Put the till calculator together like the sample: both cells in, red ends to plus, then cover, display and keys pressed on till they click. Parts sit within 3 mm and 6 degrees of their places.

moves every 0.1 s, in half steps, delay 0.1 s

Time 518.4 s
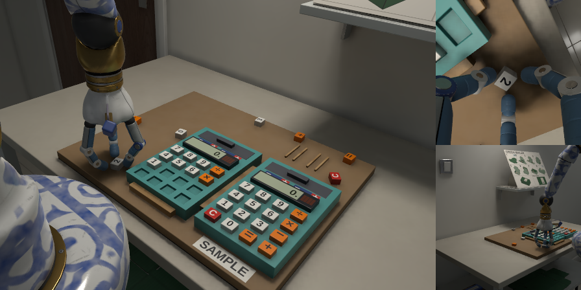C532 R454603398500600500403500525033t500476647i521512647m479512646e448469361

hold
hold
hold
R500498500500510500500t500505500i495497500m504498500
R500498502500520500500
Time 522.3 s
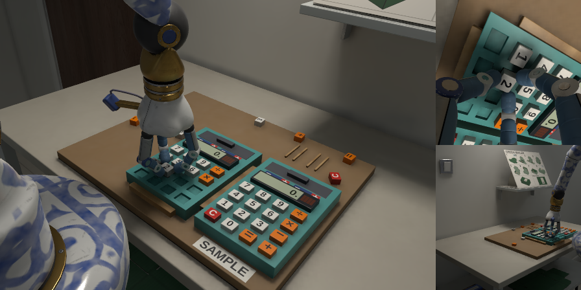C532 R481598387499599511566492575021t500482646i516509647m484509646e452464352

R500502502490500499500
R500502504484500500500
R500502504
R500502502496500500500
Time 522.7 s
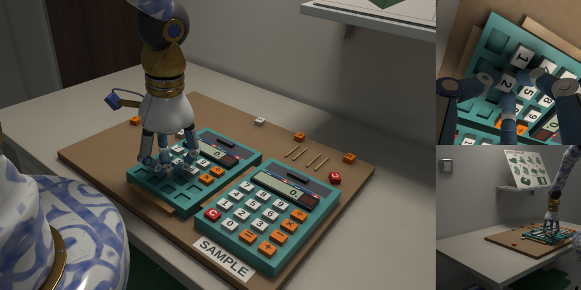C532 R481598387499600503566498575021t500482646i516509647m484510646e449466356

R500500500
hold
hold
hold
R500500500t500502499i497498499m503498499
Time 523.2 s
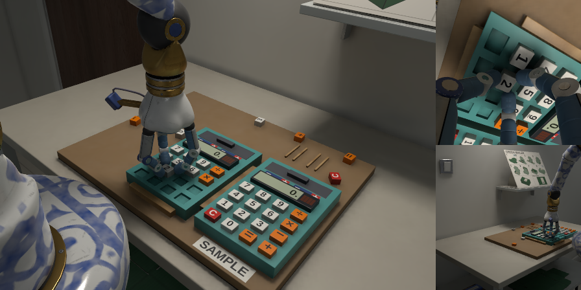C532 R481598387499600502566499575021t500482646i516509647m484510646e448467357

R500502500t500501500i499500500m501500500
Rt500499500i501500500m499501500
Rt500498500i502501500m499501500
R500498500t500498500i502501500m498501500
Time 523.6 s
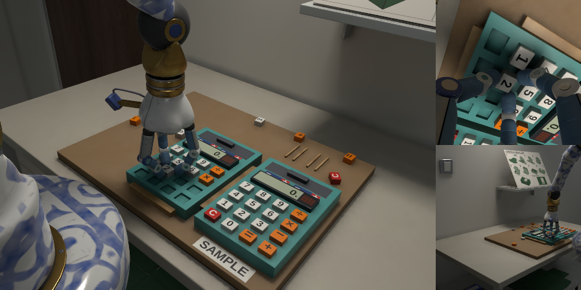C532 R481598387499600502566499575023t500481647i517510647m483510647e449467357

R500494500t500497500i503501500m498501500
R500484500t500498500m497501500
R502476496m499500500
R505482477498500500500
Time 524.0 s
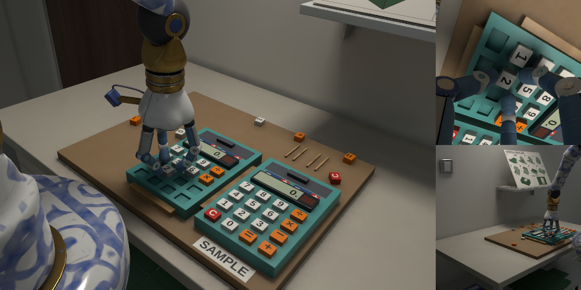C532 R481596387499600502566499575028t500478647i519511647m481511647e448466356

R508494463496500498500
R507508471
R503518492498500500500
R500524500
